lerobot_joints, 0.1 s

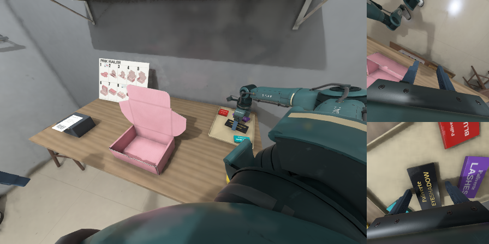R joints 110 96 -129 79 -89 71 -30, 302 -641 23, -1 -1 -100, 24 -97 1, 85. L joints 80 47 -72 92 95 -91 -3, 498 203 170, -2 -26 -97, 73 65 -19, 46. Torso joints 374. Base. Head -40 41. Camera 94 -54 509, 57 -48 -66, -64 -77 0
{"right_j1.pos": 110.0, "right_j2.pos": 96.1, "right_j3.pos": -129.3, "right_j4.pos": 79.0, "right_j5.pos": -89.1, "right_j6.pos": 70.7, "right_j7.pos": -30.2, "right_grip.pos": 77, "left_j1.pos": 79.8, "left_j2.pos": 47.2, "left_j3.pos": -71.5, "left_j4.pos": 91.9, "left_j5.pos": 95.0, "left_j6.pos": -91.4, "left_j7.pos": -3.2, "left_grip.pos": 42, "t1.pos": 373.5, "forward.pos": 0.0, "left.pos": 0.0, "turn_left.pos": 0.0, "pan.pos": -40.1, "tilt.pos": 41.3}

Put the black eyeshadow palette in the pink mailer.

{"right_j1.pos": 110.0, "right_j2.pos": 96.1, "right_j3.pos": -129.2, "right_j4.pos": 79.1, "right_j5.pos": -89.2, "right_j6.pos": 71.0, "right_j7.pos": -30.2, "right_grip.pos": 49, "left_j1.pos": 79.8, "left_j2.pos": 47.2, "left_j3.pos": -71.5, "left_j4.pos": 91.9, "left_j5.pos": 95.0, "left_j6.pos": -91.4, "left_j7.pos": -3.2, "left_grip.pos": 42, "t1.pos": 373.5, "forward.pos": 0.0, "left.pos": 0.2, "turn_left.pos": 0.0, "pan.pos": -40.0, "tilt.pos": 41.3}
